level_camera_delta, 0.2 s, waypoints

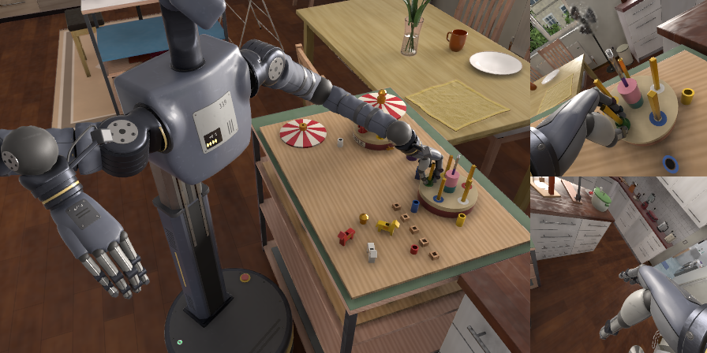R -271 574 440, 0 100 0, 76 0 -65, 96, tips 15 -12 123, 21 106 124, 4 106 125, -13 107 122, -28 104 102. L 477 969 1033, 12 98 -17, -92 4 -39, 13, tips 15 -31 124, 23 -58 125, 6 -59 125, -10 -43 56, -22 -41 51. Base. Camera 1903, -4 67 74, 100 5 0

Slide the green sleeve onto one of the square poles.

R500500500 L500500500500500500487t500492498i499505498m500504498r500501500l500500500 B500500500
